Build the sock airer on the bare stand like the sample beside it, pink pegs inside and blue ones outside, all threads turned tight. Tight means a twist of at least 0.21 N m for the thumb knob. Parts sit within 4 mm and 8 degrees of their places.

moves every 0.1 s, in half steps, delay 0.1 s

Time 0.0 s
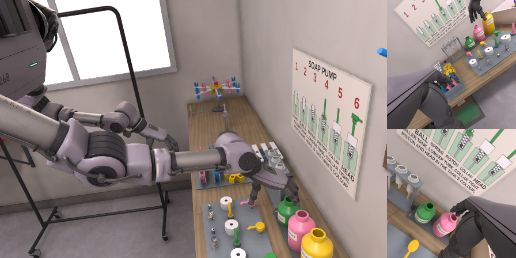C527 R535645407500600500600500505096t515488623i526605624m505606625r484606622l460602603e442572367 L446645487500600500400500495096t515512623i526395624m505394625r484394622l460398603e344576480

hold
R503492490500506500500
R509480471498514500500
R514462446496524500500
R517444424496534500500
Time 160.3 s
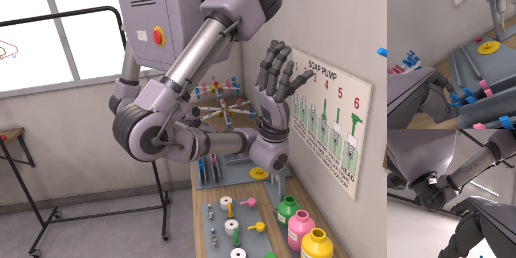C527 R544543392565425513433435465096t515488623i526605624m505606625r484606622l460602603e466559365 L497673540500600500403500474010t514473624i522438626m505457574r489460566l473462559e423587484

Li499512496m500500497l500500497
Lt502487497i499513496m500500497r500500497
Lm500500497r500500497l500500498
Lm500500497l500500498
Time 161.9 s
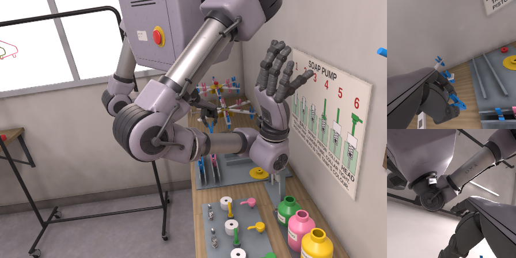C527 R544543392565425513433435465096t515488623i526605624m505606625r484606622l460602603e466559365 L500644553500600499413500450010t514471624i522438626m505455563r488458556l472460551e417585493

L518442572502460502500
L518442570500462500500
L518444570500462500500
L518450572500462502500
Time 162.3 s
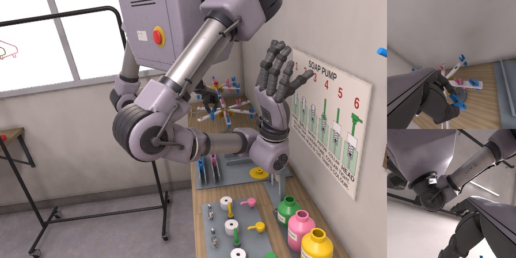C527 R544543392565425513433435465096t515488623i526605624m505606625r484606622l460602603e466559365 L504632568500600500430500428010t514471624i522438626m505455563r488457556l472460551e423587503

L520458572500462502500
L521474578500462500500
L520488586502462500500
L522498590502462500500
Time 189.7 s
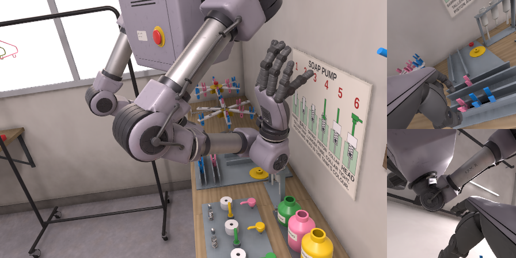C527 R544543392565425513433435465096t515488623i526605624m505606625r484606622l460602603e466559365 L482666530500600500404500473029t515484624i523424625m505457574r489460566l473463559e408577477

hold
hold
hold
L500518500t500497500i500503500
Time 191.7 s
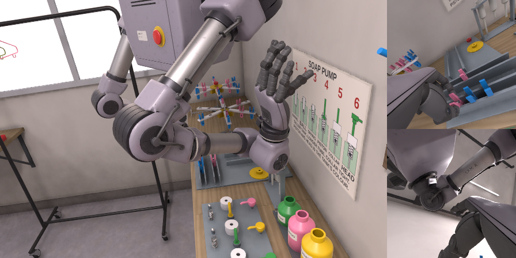C527 R544543392565425513433435465096t515488623i526605624m505606625r484606622l460602603e466559365 L482672530500600500403500474009t514470624i522437625m505456566r488460558l473462553e411579478

L500448500
L500440502500498500500m500499498r500499499l500499499
L504430514500496500500
L510422531500492500500
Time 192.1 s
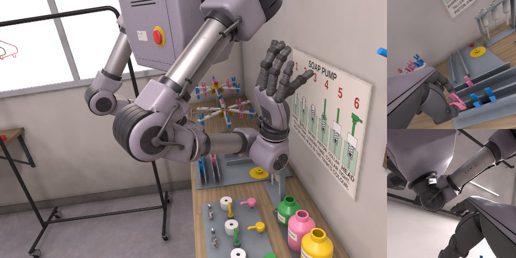C527 R544543391565425513433435465096t515488623i526605624m505606625r484606622l460602603e466559365 L482660531500600500404500473009t514470624i522437625m505456563r488458557l472461551e405575478

L521432560500484500500m500499500r500499499l500499499
L530444585500476500500
L535452595500474500500
L533454597502474502500
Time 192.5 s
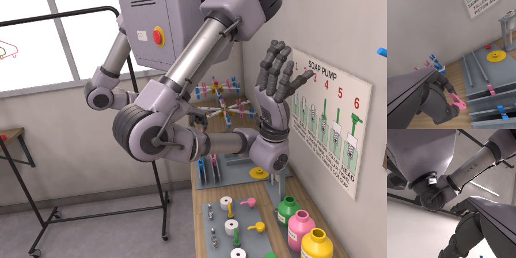C527 R544543392565425513433435465096t515488623i526605624m505606625r484606622l460602603e466559365 L488647546500600500409500459010t514470624i522437625m505455563r488457556l472460550e403575491

L531454597502474502500
L533454597502474502500
L533454595500474502500
L533454597502472500500
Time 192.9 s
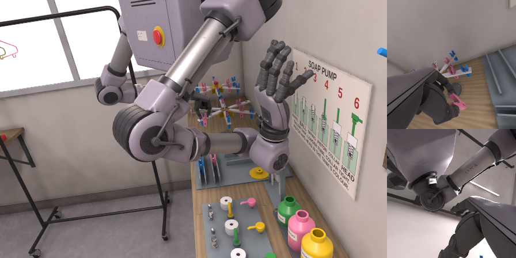C527 R544543392565425513433435465096t515488623i526605624m505606625r484606622l460602603e466559365 L494638566499600500418499443010t514470624i522437625m505455563r488457556l472460550e408577508

L531456595502474500500
L527464581502478502500
L521486558502484502500
L512512531500490500500
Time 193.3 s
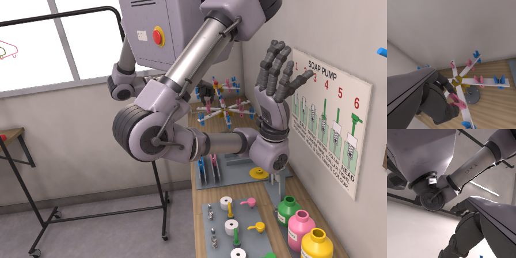C527 R544543392565425513433435465096t515488623i526605624m505606625r484606622l460602603e466559365 L500630584498600501428499430010t514470624i522437625m505455563r488457556l472460550e416579519

L503520510500496500500
L500512504
Lt503489497i499511496
hold
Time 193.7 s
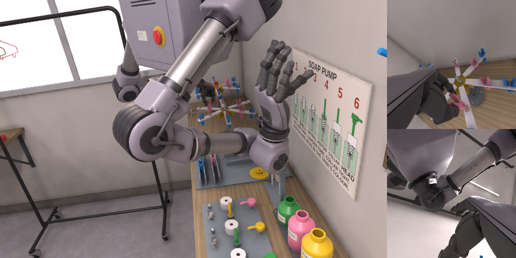C527 R544543392565425513433435465096t515488623i526605624m505606625r484606622l460602603e466559365 L501633585498600501430499429010t514470624i522437625m505455563r488457556l472460550e419581518

hold
L500502498
L500506500500498498500
L498512500500496498500
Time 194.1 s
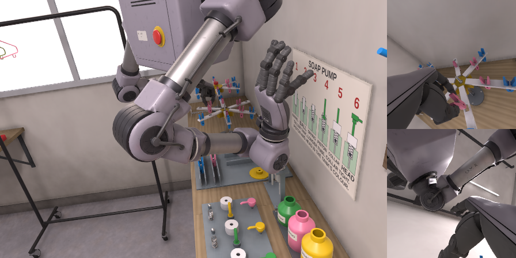C527 R544543392565425513433435465096t515488623i526605624m505606625r484606622l460602603e466559365 L501634585499600501430500429010t515471624i522437625m505455563r488457556l472460550e419581518

L498512500500496498500
L500512500
L500512502
L500512500
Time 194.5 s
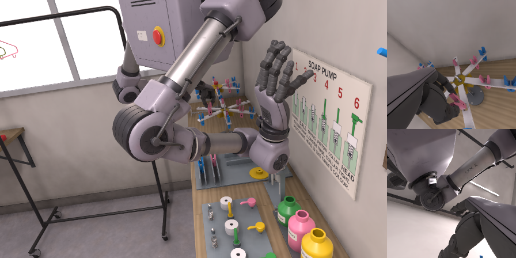C527 R544543392565425513433435465096t515488623i526605624m505606625r484606622l460602603e466559365 L500637585500600500431500428010t515471624i522437625m505455563r488457556l472460550e420582517

L500512500
L500512500
L500510502
L500510500
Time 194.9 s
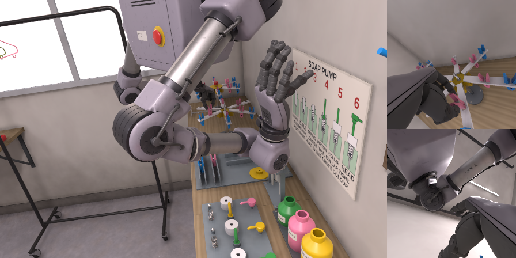C527 R544543392565425513433435465096t515488623i526605624m505606625r484606622l460602603e466559365 L500639585500600500431500428010t515471624i522437625m505455563r488457556l472460550e421583516

L500512500
L500512500
L500512500
L500512500
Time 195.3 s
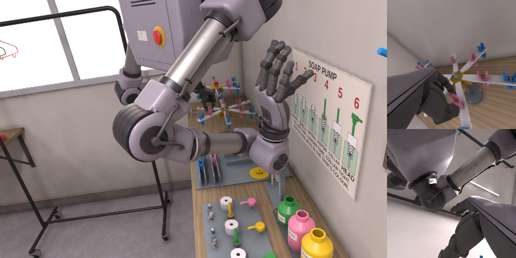C527 R544543392565425513433435465096t515488623i526605624m505606625r484606622l460602603e466559365 L500641585500600500431500428010t515471624i522437625m505455563r488457556l472460550e422584515

L500512500
L500512500
L500512500
L500512500498498500500
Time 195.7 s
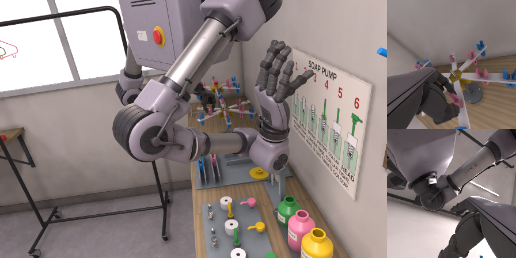C527 R544543392565425513433435465096t515488623i526605624m505606625r484606622l460602603e466559365 L500644585500600500431500428010t515471624i522437625m505455563r488457556l472460550e423585514

L500512500
L500512500500500500500
L500510500
hold
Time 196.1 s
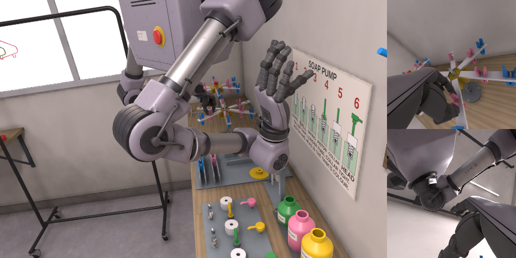C527 R544543392565425513433435465096t515488623i526605624m505606625r484606622l460602603e466559365 L500646585500600500431500427010t515471624i522438625m505455563r488457556l472460550e424585513

L500502500
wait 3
L500500500t502493498i500506498
L500498500t500499500i500501500
Lt500501500i500499500
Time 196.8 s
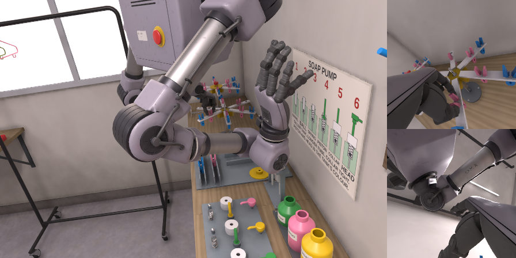C527 R544543392565425513433435465096t515488623i526605624m505606625r484606622l460602603e466559365 L500646585500600500431500427010t515471624i522437625m505455563r488457556l472460550e424585513

hold
L500500500t500501500i500499500
L500496500t500501500i500499500
L500480500t500504500i500496500
